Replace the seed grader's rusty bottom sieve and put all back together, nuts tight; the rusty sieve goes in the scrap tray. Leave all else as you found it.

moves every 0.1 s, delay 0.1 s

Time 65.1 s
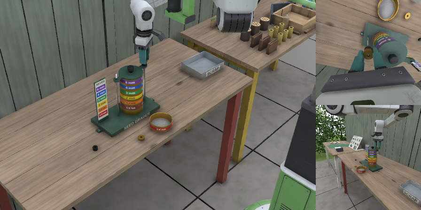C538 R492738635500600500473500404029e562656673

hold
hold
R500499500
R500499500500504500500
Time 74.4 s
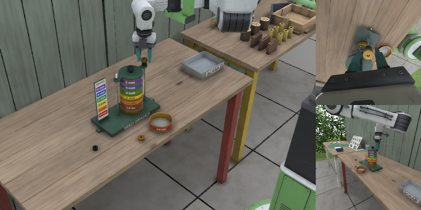C538 R492737635500600500597500476038e567678670

R500500500500532500479
R500499500500518500500
R500499500500507500500
hold
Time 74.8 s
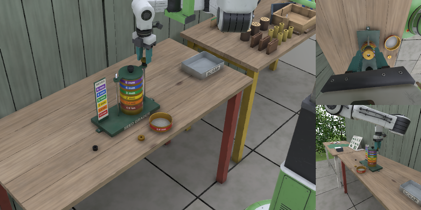C538 R492737635500600500580500440038e567681669

R500500499
hold
hold
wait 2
R500500500501478500500
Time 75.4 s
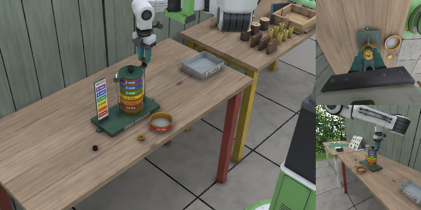C538 R492737635500600500579500439028e567681669

R500500500501455500500
R500500500500446500500
R500500499500446500500e500490503
R500500499500446500500
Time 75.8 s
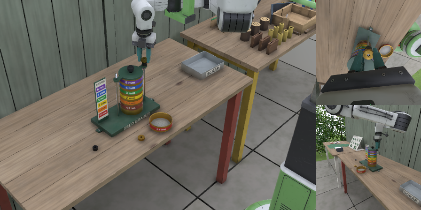C538 R492737635500600500599500488028e566677671

R500500499500445500500
R501500499500445500500
R501500499500446500500
R501500499500446500500
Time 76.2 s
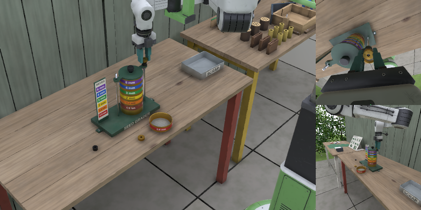C538 R491737635500600500577500564028e565672672

R501500500500445500500
R501500500500445500500e500493501
R501500500500446500500
R501500500500446500500
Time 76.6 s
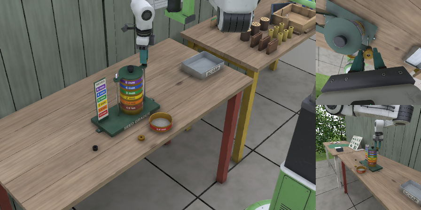C538 R491737635500600500506500600028e565667672

R501500500500445500500
R501500500500445500500
R501500501500446500500e498493500
R501500501500446500500
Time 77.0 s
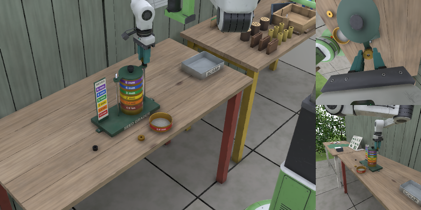C538 R491737635500600500431500572028e564663672

R501500501500446500500
R501500501500446500500
R500500501501445500500e498495500
R500500501501445500500
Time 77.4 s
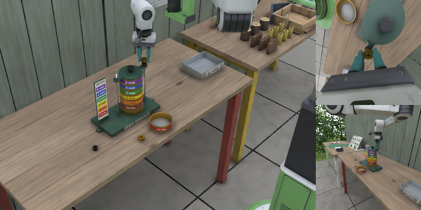C538 R492737635500600500400500500028e563660673

R500500501500446500500
R500500501500446500500
R500500501500447500500
R500500501500456500500
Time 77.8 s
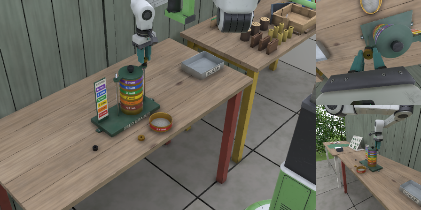C538 R492737635500600500432500427028e562657673

R500500501500469500510
R499500501500483500509
hold
hold
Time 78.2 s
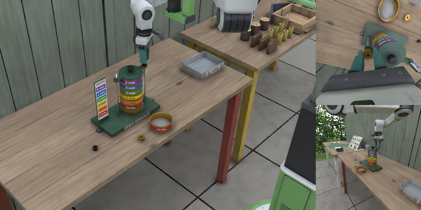C538 R492737635500600500474500403028e562656673

R500500500
hold
R500500499500504500500
R500500500500523500500
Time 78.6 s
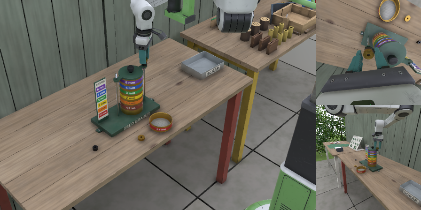C538 R492737635500600500475500403037e562656673

R500499500500543500500
R500499500500552500500e503510500
R500500500500554500500
R500500500500554500500
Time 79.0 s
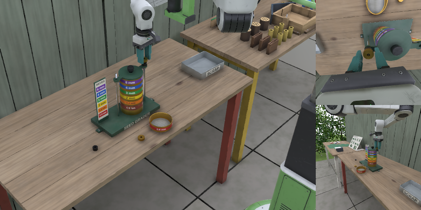C538 R492737635500600500429500429037e562658673

R501500500500554500500
R501500500501554500500
R500499500501554500500
R499499500500554500500e503510500
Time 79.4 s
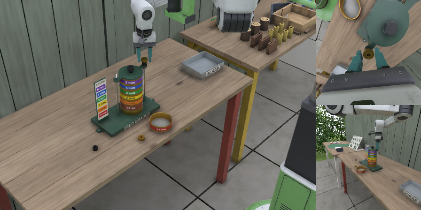C538 R492737635500600500400500503037e563660673

R500500500500555500500
R501500500500555500500
R500499499500554500500
R500500500500554500500
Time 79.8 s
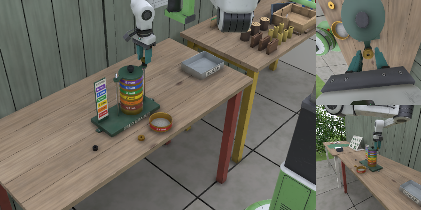C538 R492737635500600500434500575037e564664672

R500500500500554500500
R500500500500554500500e503511499
R500500499500554500500
R500500500500554500500
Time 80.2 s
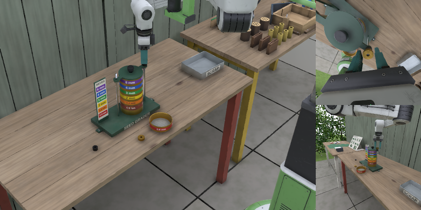C538 R492737635500600500509500600037e565667672

R501500500500554500500
R500499500500554500500
R500499500500554500500e500513497
R500500500500554499500
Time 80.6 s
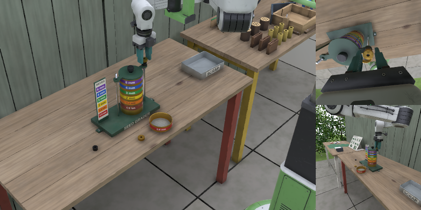C538 R492737635500600500578501562037e566671672

R500500500500554500500
R500500499501554500500
R501500499500553500500
R500500500500543500500
